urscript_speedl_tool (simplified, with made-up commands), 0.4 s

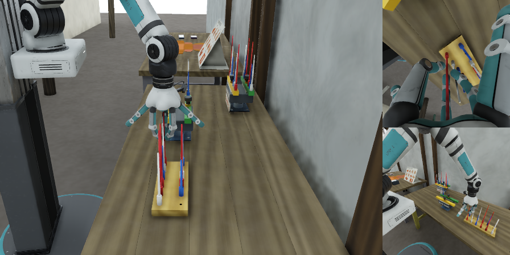R -75 430 893, 0 100 0, 0 0 -100, 18, tips 0 -17 146, 113 -37 129, 11 14 147, -10 14 147, -112 -37 130. Base. Camera 561, 1 42 91, 100 -2 0

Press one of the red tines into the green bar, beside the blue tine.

speedl(in_tool([0.000, 0.003, 0.015, 0.00, 0.00, 0.00]), a=5)
rq_move(246)
set_thumb([0.000, 0.015, -0.001])
set_index([0.000, 0.000, 0.000])
set_middle([-0.013, -0.017, -0.002])
set_ring([0.012, -0.015, -0.002])
set_little([0.000, 0.000, 0.000])
set_base([0.000, 0.000, 0.000])
